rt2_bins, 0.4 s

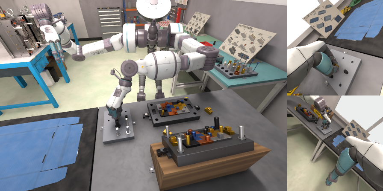R 480 -596 250, 1 0 -100, 90 44 1, 119, tips 21 -14 152, 30 130 154, 6 130 155. L 817 -211 56, 4 -2 -100, -92 38 -5, 0, tips 21 -43 153, 25 -70 155, 9 -54 89. Base. Camera 1270 -65 573, -77 -1 -64, 0 100 -1

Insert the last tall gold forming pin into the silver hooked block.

0 128 128 128 128 128 128 0 128 128 128 128 128 128 128 128 128 128 128 131 128 128 128 255 128 127 128 128 128 128 128 128 125 128 128 128
